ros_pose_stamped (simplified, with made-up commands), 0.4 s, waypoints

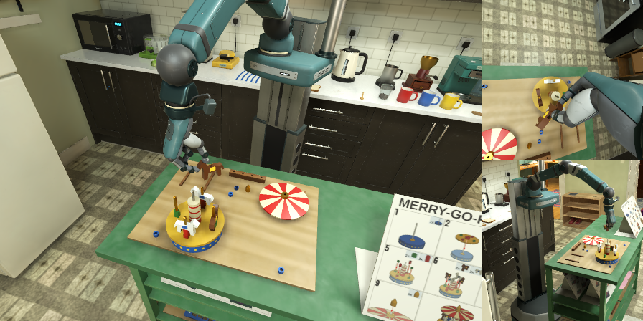R 671 157 1160, -51 26 -82, 75 -33 -57, 7, tips 15 31 124, 16 61 125, 6 45 62. Base. Camera 1016 508 1543, -67 -44 -60, -58 81 5
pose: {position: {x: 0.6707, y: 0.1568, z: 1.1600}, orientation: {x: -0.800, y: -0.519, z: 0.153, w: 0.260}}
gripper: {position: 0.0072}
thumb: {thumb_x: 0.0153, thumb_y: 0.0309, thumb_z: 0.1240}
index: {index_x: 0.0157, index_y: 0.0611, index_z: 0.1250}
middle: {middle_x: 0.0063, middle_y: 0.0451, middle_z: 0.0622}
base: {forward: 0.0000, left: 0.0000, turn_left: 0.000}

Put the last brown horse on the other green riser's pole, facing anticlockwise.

pose: {position: {x: 0.7254, y: 0.0945, z: 1.1993}, orientation: {x: -0.614, y: -0.742, z: 0.210, w: 0.167}}
gripper: {position: 0.0000}
thumb: {thumb_x: 0.0162, thumb_y: 0.0431, thumb_z: 0.1199}
index: {index_x: 0.0174, index_y: 0.0498, index_z: 0.1212}
middle: {middle_x: 0.0062, middle_y: 0.0446, middle_z: 0.0629}
